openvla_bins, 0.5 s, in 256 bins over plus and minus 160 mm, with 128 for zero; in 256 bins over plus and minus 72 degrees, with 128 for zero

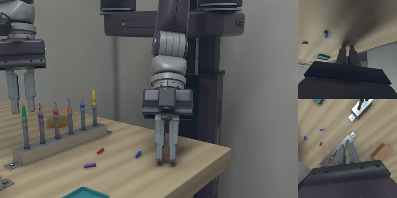R -237 14 605, 9 100 0, -95 8 -30, 17. L 32 103 594, -5 94 -32, 99 2 -10, 13. Camera 251, -1 -98 -22

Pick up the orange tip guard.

128 106 124 128 128 128 45 128 130 129 128 128 128 36
